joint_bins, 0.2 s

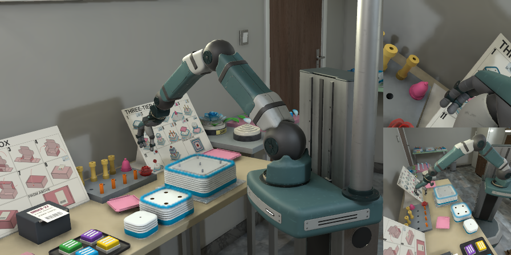R joints 68 43 82 15 -1, 329 -639 898, 1 -5 -100, 38 -92 5, 46, tips 15 17 124, 24 77 125, 6 78 125. Torso joints 570. Base. Camera 622 1074 1413, -26 -93 -25, -96 28 -5

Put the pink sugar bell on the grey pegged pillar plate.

122 147 102 123 131 115 128 127 128 128 127 128 128 128 128 128 128 128 128
